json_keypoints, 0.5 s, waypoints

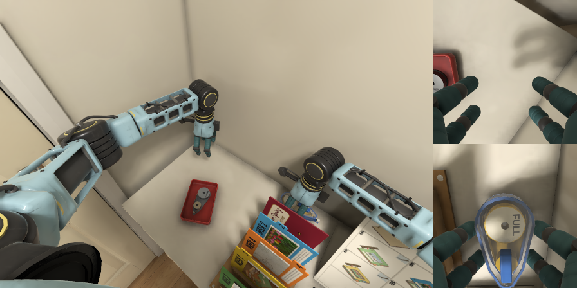R 481 -106 60, 1 0 -100, 95 -33 1, 53, tips 19 -34 130, 19 35 131, -19 29 131, -19 -28 131. L 565 240 111, 0 0 -100, 99 15 0, 56, tips 18 36 131, 19 -36 131, -19 -36 131, -19 36 131. Base. Camera 128 29 676, 61 24 -75, 36 -93 0
{"right": {"points": [480.5, -105.9, 179.7, 446.9, -94.6, 59.5, 515.6, -118.3, 60.0], "thumb": [18.6, -34.3, 130.2], "index": [18.6, 34.5, 130.6], "middle": [-18.6, 29.3, 130.8], "ring": [-18.6, -27.8, 130.5]}, "left": {"points": [565.0, 240.1, 231.5, 602.0, 245.6, 111.3, 527.2, 234.3, 111.6], "thumb": [18.3, 36.3, 130.9], "index": [18.6, -35.6, 130.7], "middle": [-18.6, -35.8, 130.8], "ring": [-18.6, 35.8, 130.9]}, "base": [0.0, 0.0, 0.000]}

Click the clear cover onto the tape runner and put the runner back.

{"right": {"points": [472.1, -141.0, 143.6, 444.4, -132.6, 23.6, 499.4, -151.4, 23.7], "thumb": [18.6, -10.7, 124.4], "index": [18.6, -1.0, 118.1], "middle": [-18.6, -5.0, 117.2], "ring": [-18.6, 6.2, 116.5]}, "left": {"points": [565.0, 239.7, 231.5, 602.3, 245.4, 111.3, 527.0, 234.1, 111.6], "thumb": [18.3, 36.5, 130.9], "index": [18.6, -35.5, 130.7], "middle": [-18.6, -35.6, 130.8], "ring": [-18.6, 35.3, 131.0]}, "base": [0.2, 0.0, 0.000]}
